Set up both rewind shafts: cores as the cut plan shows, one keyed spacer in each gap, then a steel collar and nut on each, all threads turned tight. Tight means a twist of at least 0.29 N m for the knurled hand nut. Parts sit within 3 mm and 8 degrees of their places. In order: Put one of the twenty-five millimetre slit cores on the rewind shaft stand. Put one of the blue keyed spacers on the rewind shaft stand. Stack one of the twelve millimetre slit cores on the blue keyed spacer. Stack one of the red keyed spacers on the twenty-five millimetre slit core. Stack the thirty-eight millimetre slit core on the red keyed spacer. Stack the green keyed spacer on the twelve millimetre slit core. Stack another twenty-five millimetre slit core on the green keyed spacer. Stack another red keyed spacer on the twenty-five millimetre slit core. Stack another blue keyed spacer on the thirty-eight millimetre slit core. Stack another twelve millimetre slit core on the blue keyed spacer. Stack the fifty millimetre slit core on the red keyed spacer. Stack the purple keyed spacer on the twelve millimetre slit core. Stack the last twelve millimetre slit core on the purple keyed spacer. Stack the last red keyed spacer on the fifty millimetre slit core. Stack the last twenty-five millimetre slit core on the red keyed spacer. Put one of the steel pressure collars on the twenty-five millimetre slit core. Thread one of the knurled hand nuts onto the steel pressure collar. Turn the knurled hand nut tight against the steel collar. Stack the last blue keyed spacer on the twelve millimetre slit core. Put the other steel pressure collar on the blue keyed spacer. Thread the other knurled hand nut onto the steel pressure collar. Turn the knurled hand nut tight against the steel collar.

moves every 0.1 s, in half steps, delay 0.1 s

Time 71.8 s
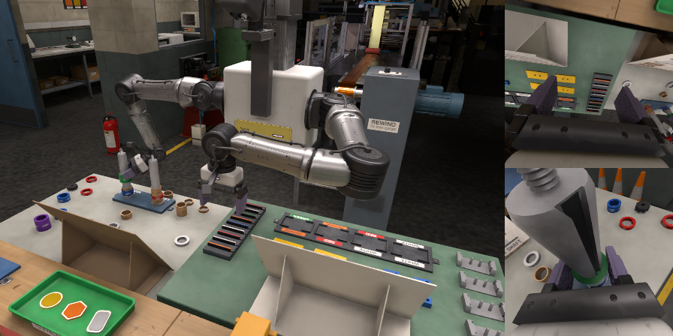C527 R354691601419544462458500591052e378590602 L483628439500600500409500542094e561590417

R499530502
R500518500500500500520
R500508500
hold
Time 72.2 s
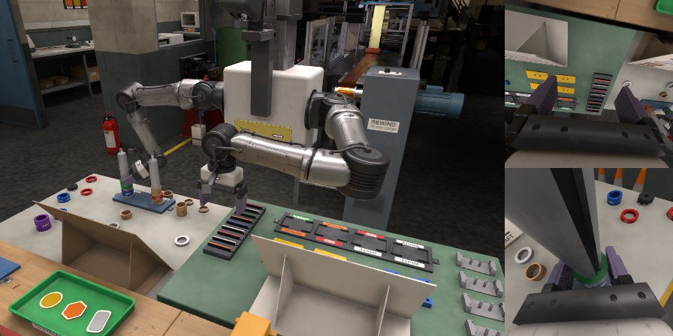C527 R354697601418544462458500591052e378599600 L483628439500600500409500542094e561590417

hold
hold
hold
hold
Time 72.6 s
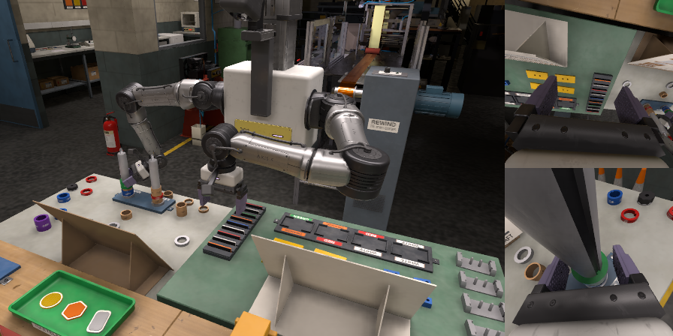C527 R354698601418544462458500591072e378599600 L483628439500600500409500542094e561590417

hold
R526484512
R554466524
R572444533501498498500
R570428526500494497500
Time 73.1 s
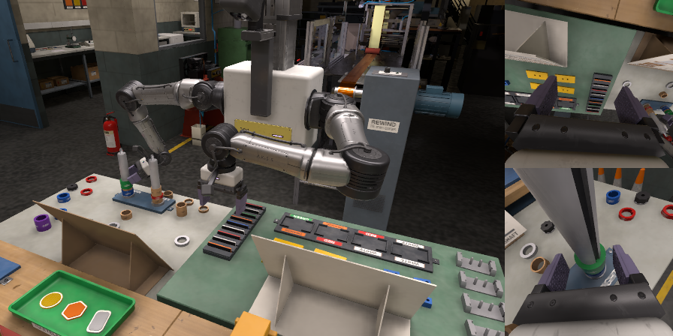C527 R361693604418544462458500591072e378597601 L483628439500600500409500542094e561590417

R550406509500490497500
R528392493501486496488
R510384480504484495500e514368508
R502382474504480495500e523358502
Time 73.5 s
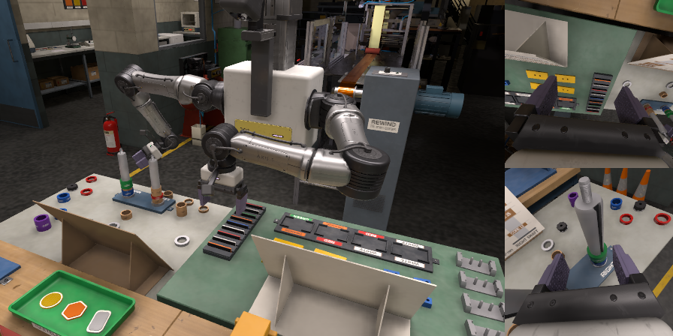C527 R371674606423547457452500588072e379582603 L483628439500600500409500542094e561590417

R499384467505478494500
R497388460506474492500
R494396444507468490500
R493412428508458489500
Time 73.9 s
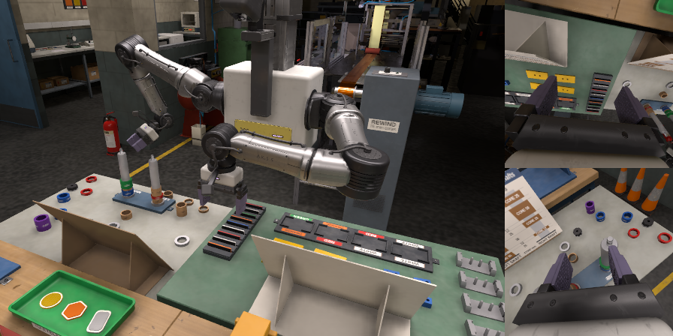C527 R370651598432552448439499579060e384553601 L483628439500600500409500542094e561590417

R492454410512448487500
R490500399516444485500
R492550410515452489500
R493586431513462492500
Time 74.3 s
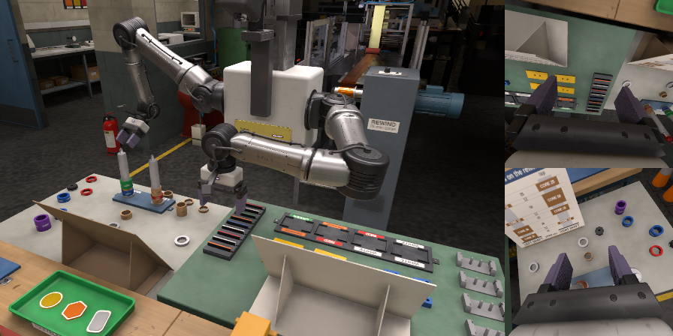C527 R369644580459563434415500553060e389536591 L483628439500600500409500542094e561590417

R497608453508474496500
R496614465507482498500
R496616472504488498500
R496616475504490498500
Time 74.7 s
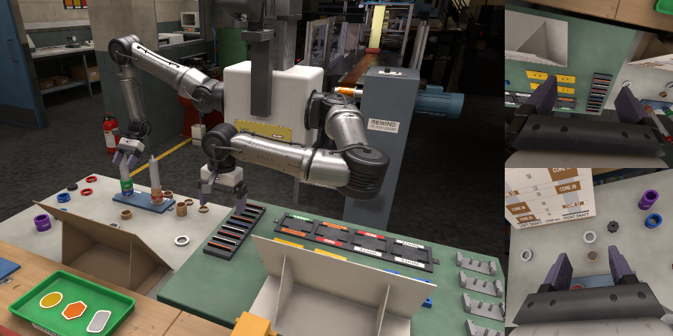C527 R368666571472568432407500538060e381551593 L483628439500600500409500542094e561590417

R499616477504490498500
R498616479506492499500
R496614478504492501500
R495608479503494500500
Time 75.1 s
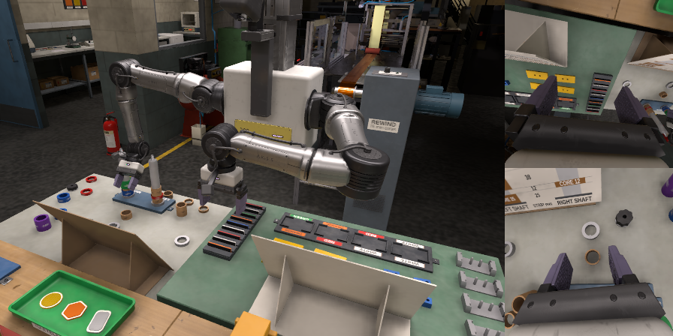C527 R367690566478570432405500531060e377573597 L483628439500600500409500542094e561590417

R496590482
R498568486503498500500
R499536492
hold
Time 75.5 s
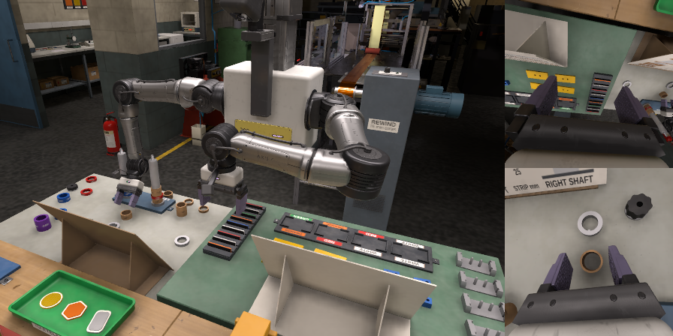C527 R367707562480571432404500528060e377592599 L483628439500600500409500542094e561590417

R499500502
hold
R500502500500500500497
R500512497
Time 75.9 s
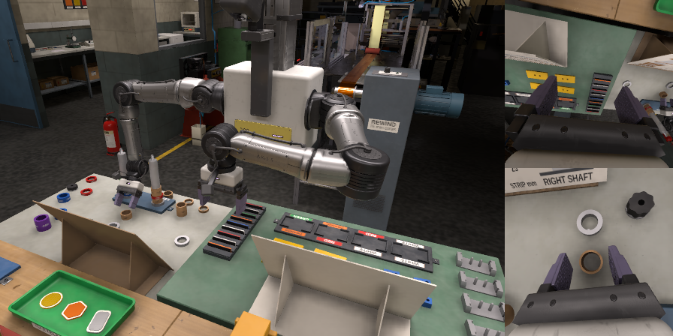C527 R367708562480571432404500528060e377594599 L483628439500600500409500542094e561590417

R496522495
R498530493
R498530493
R499526492
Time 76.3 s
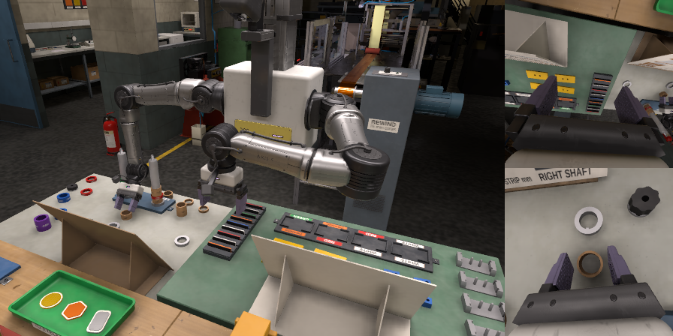C527 R366713561480571432404500528057e377598599 L483628439500600500409500542094e561590417

R498518493500500500477
R500510497
hold
hold
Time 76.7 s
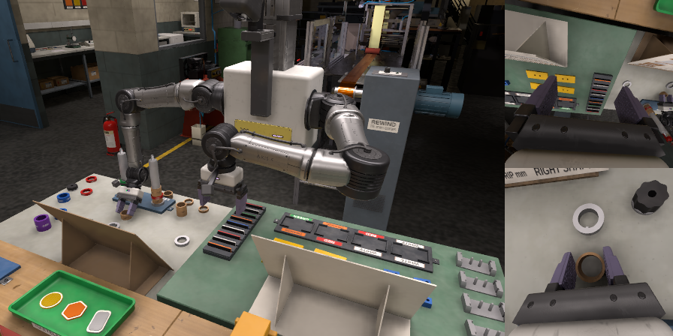C527 R366716560480571432404500528045e378602599 L483628439500600500409500542094e561590417

R500496500
R500470500
R497438500500504500500
R480410503500514500500
R465398504500528500500
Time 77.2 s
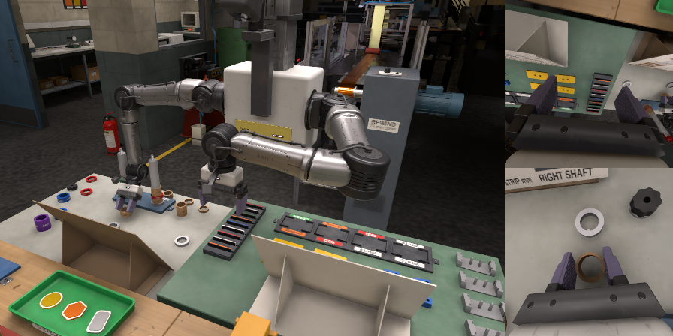C527 R366710560479571432404500529044e377596599 L483628439500600500409500542094e561590417

R448396504500544500500
R438400504500554500500
R430404508500560500500
R431408514499564502500
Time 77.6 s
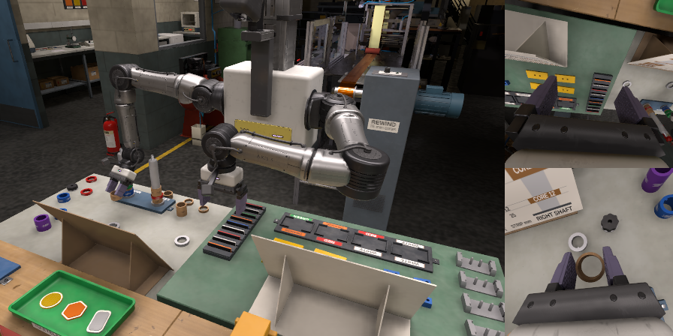C527 R356689561462571441416500555044e377575597 L483628439500600500409500542094e561590417

R435414517499566502500
R442422522500568500500
R452432529500568500500
R460438535500568500500
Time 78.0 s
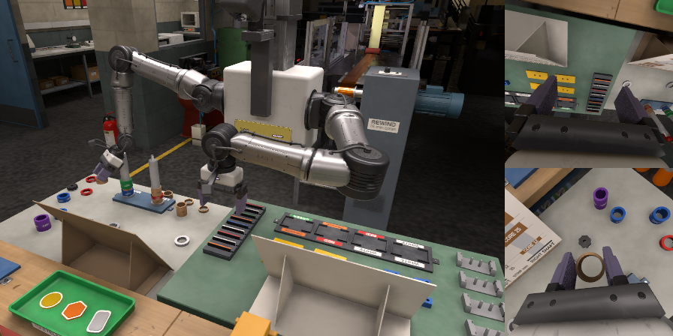C527 R343671564439571464449500586044e379558595 L483628439500600500409500542094e561590417

R468446541500568500500
R473452544500570500500
R479458546500570500500
R486462549500568500500
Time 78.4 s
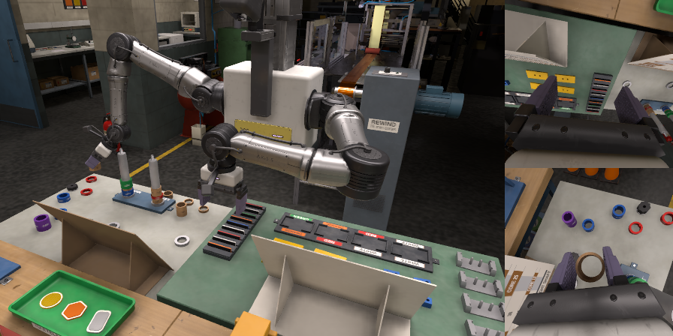C527 R336660572429571496495500600044e381548589 L483628439500600500409500542094e561590417

R491466553500568500500
R497468555501568498500e502470447
R506470556501568498500
R516472556500568500500
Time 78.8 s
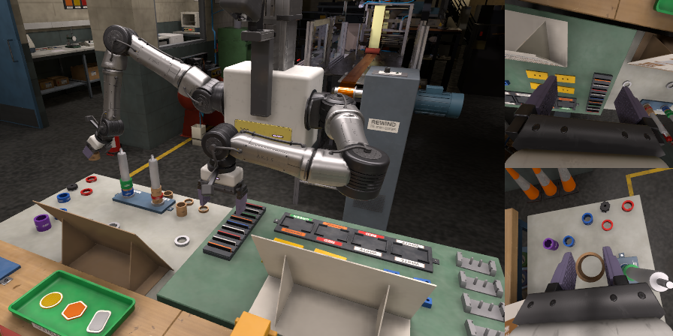C527 R334652582436571529542500591044e382541581 L483628439500600500409500542094e561590417

R532476561500570500500
R550480564500568500500
R572488565501562498500
R586498562501552498500
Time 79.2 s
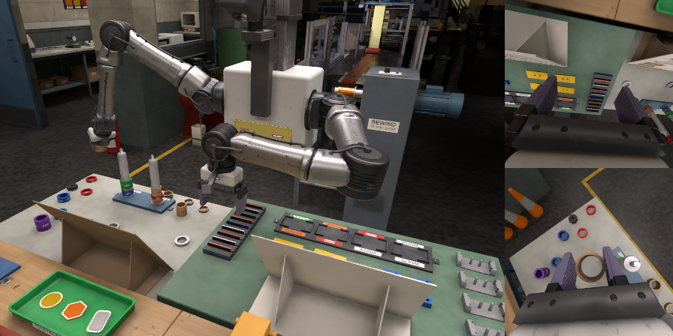C527 R340647594457571556579501561044e383536573 L483628439500600500409500542094e561590417

R577512551501538498500
R557520537500526500500
R531516518500514500500
hold
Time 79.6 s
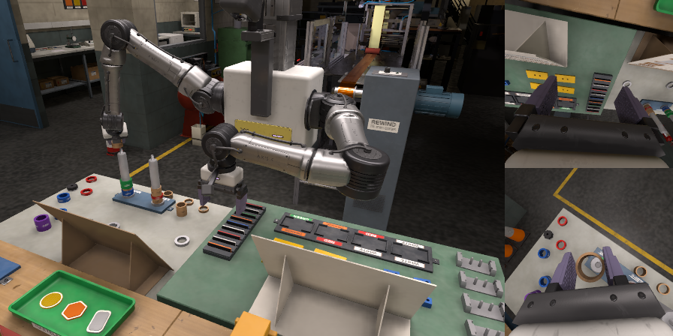C527 R354649605475571566593500536044e384536574 L483628439500600500409500542094e561590417

hold
R499500502
R499502502
R500514500
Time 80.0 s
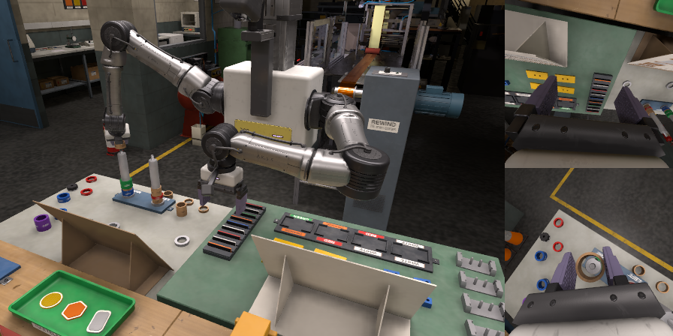C527 R356649606476571566594500534044e383537575 L483628439500600500409500542094e561590417

R501526498
R501534498
R500532500
R500526500
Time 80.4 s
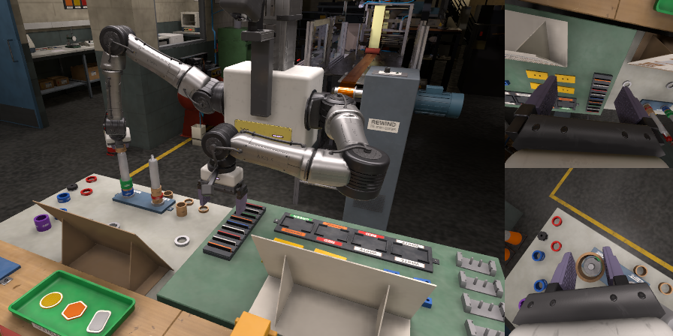C527 R356655605476571567594500534044e381541576 L483628439500600500409500542094e561590417

R500518500
R500516500
R500518500
R500528500
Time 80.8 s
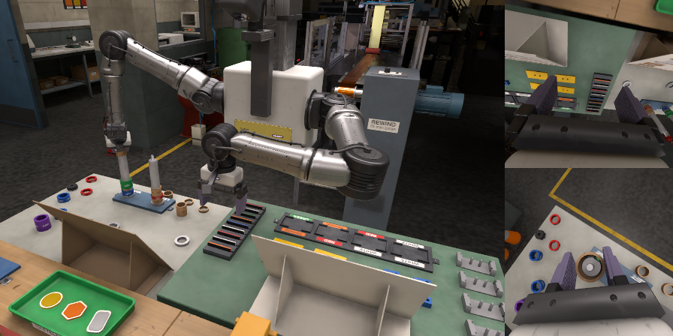C527 R356659605476571567594500534044e380545578 L483628439500600500409500542094e561590417

R500536500500500500508
R500528500
R500512500502500501500
R500500500514500505500
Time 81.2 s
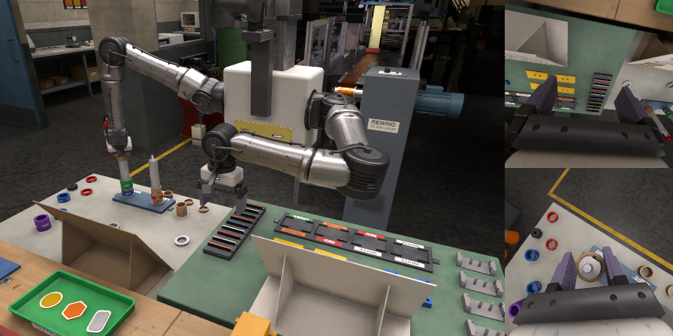C527 R356664605476571567594500534044e377551580 L483628439500600500409500542094e561590417

R501496498526500509500
R501496498533500512500
R501496498536500512500
R501496498536500512500
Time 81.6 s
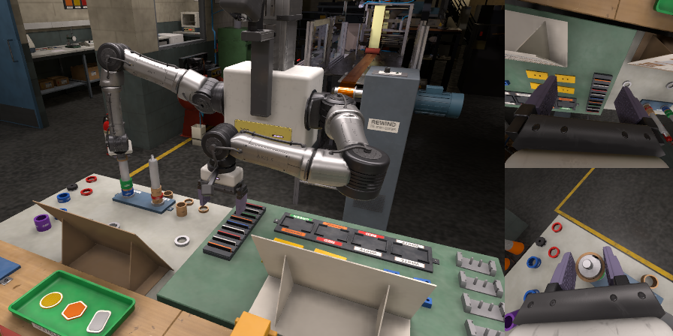C527 R356664605472556578594500534045e375556580 L483628439500600500409500542094e561590417

R501496498532500511500
R500500500514500505500
R499504502497500500490
R499518502492500497500
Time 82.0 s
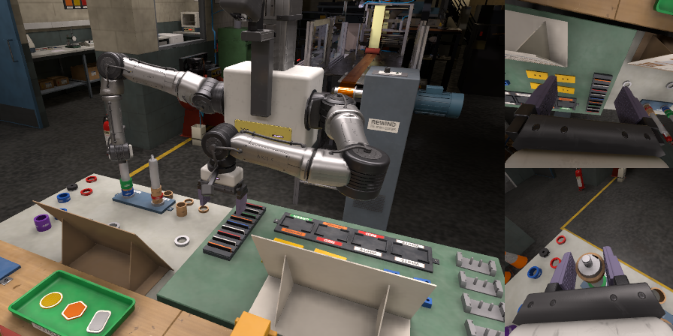C527 R356663605469541586594500534045e373564581 L483628439500600500409500542094e561590417

R500536500
R500558500
R500570500
R500576500
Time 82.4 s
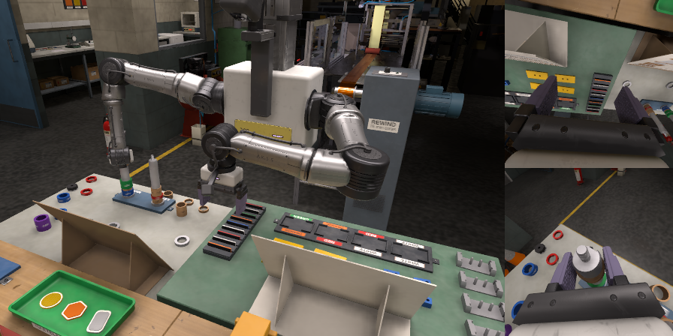C527 R356672605470544585594500533044e373570584 L483628439500600500409500542094e561590417

R500574503
R502564501
R500550500
R500532500
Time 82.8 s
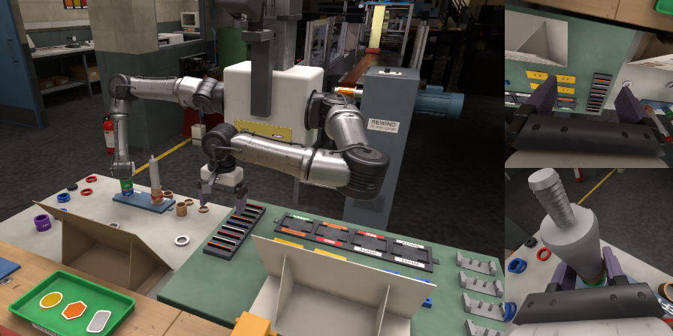C527 R356686605470544585594500533044e375588594 L483628439500600500409500542094e561590417

R500520500500500500520
hold
hold
hold
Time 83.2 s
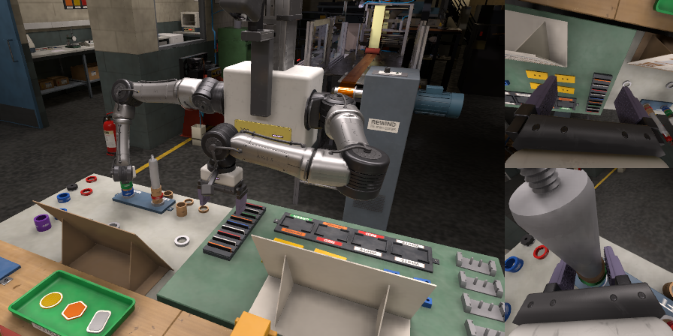C527 R356689605470544585594500533052e376594597 L483628439500600500409500542094e561590417

hold
hold
hold
hold
R509484474
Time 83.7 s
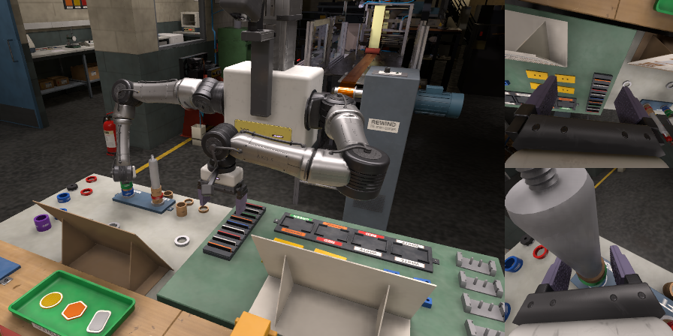C527 R356689605470544585594500533064e376594597 L483628439500600500409500542094e561590417

R517468446
R525450422
R527438418
R518416439
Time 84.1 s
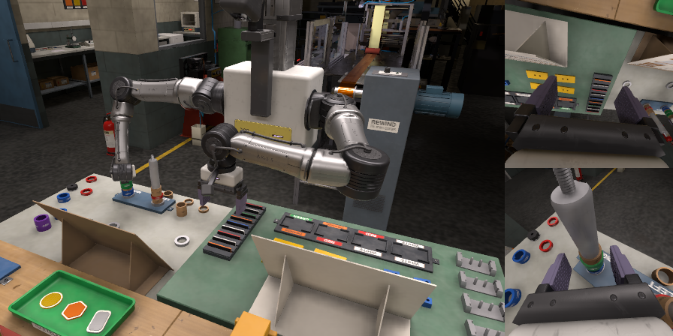C527 R360682594470544585594500534064e375591595 L483628439500600500409500542094e561590417

R500400463
R474394478
R454396479e502382447
R440402476e510396455
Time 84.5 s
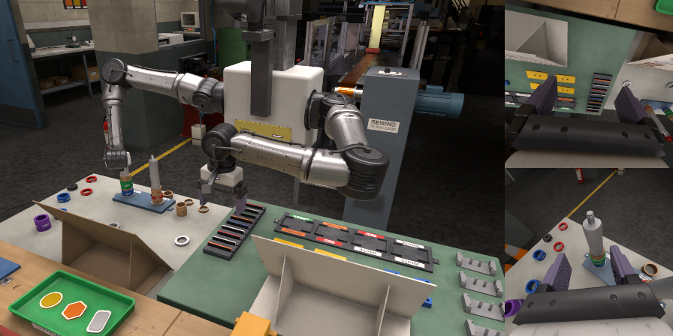C527 R358662586470544585594500534064e373573587 L483628439500600500409500542094e561590417

R434406475
R431410472
R430410471
R428412470
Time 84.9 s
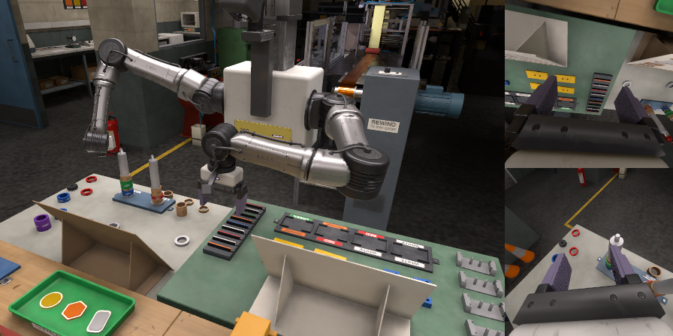C527 R345643580470544585594500533064e376555580 L483628439500600500409500542094e561590417

R428414473
R430416471
R431420472
R442438475
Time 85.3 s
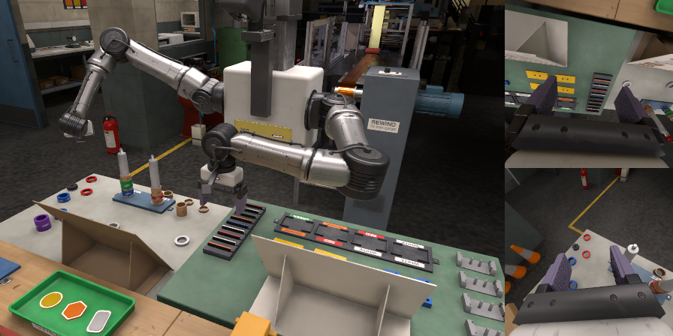C527 R331626574470544585594500533064e379546578 L483628439500600500409500542094e561590417

R454458481
R475480490
R491492496
hold
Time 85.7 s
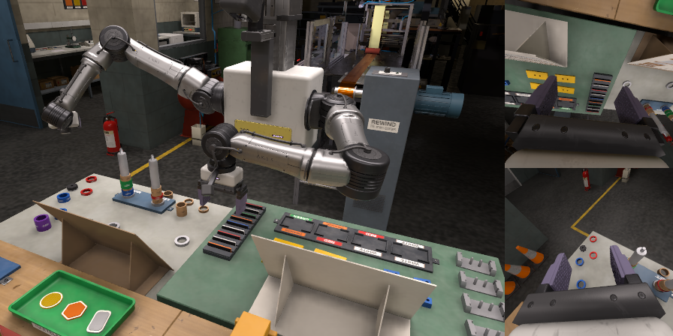C527 R323618571470544585594500533064e380544575 L483628439500600500409500542094e561590417

hold
R500506500 L500504500
R500518500e501512496 L500516500e500516500
R500534500e501530496 L500534500e500534500
R502548501e500544497 L502550501e500548500
